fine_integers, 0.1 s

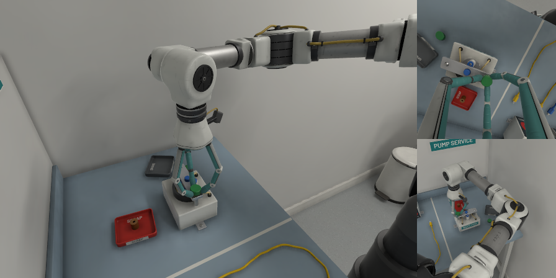R 500 101 116, 0 0 -100, -67 74 0, 22, tips 0 -17 199, 17 7 199, -13 10 199. Base. Camera 296 476 550, 34 -76 -56, -91 -41 0
49957,10107,11616,11329,-29297,-33,2190,0,-1713,19884,1685,683,19947,-1334,1011,19879,0,0,0

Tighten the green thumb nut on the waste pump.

49926,10129,11717,8603,-30212,23,652,0,127,19267,-1227,-182,18849,731,-775,18840,-10,-8,0
